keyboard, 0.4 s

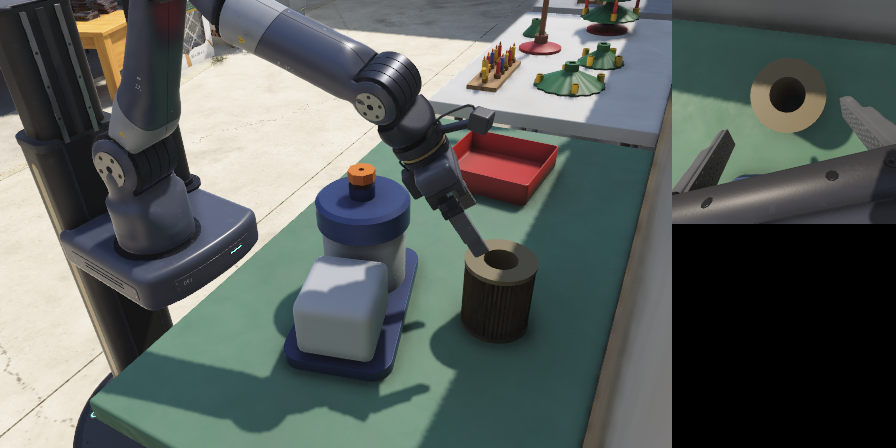R 160 431 645, 51 86 -5, -7 -2 -100, 110. Camera 605, -3 55 84, 100 6 0

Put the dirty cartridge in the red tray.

> d25 f23 s17 i1 e4 l6
